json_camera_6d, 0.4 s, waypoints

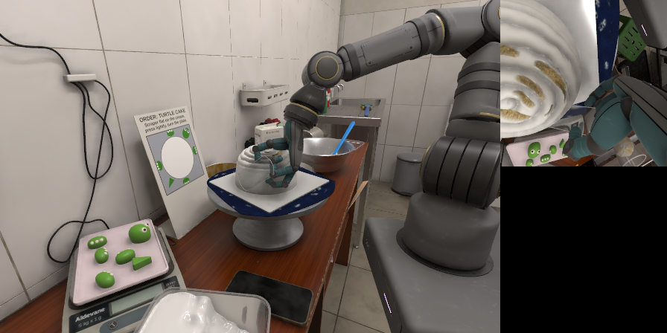R 18 9 512, -86 46 22, 43 89 -16, 23, tips 13 15 91, 13 64 92, 5 38 52. Base. Camera 1182, -3 -93 -35
{"arm": {"position": [0.018, 0.009, 0.512], "rotation": [0.270, 0.045, 0.962, 0.429, 0.889, -0.162], "gripper": 0.023, "thumb": [0.013, 0.015, 0.091], "index": [0.013, 0.064, 0.092], "middle": [0.005, 0.038, 0.052]}, "base": [0.000, 0.000, 0.000]}

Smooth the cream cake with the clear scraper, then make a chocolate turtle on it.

{"arm": {"position": [0.016, 0.009, 0.506], "rotation": [0.252, 0.039, 0.967, 0.436, 0.887, -0.149], "gripper": 0.008, "thumb": [0.013, 0.020, 0.089], "index": [0.015, 0.058, 0.090], "middle": [0.005, 0.038, 0.053]}, "base": [0.000, 0.000, 0.001]}
